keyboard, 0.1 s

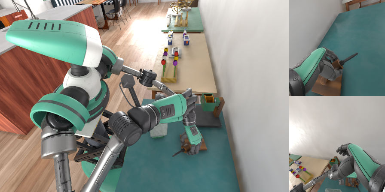R 71 330 350, 18 46 87, 98 -17 -11, 82, tips 15 -1 124, 21 96 125, 4 95 125, -12 96 122, -27 97 106. L 154 712 350, -23 97 -8, -48 -4 88, 32, tips 16 -24 124, 20 -71 125, 4 -71 125, -13 -64 122, -28 -66 109. Base. Camera 1512, -5 69 72, 100 8 0

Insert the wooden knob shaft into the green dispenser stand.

R> d15 f17 w8 j1 L> a3 r4 w11 k1 q4 j5 x15
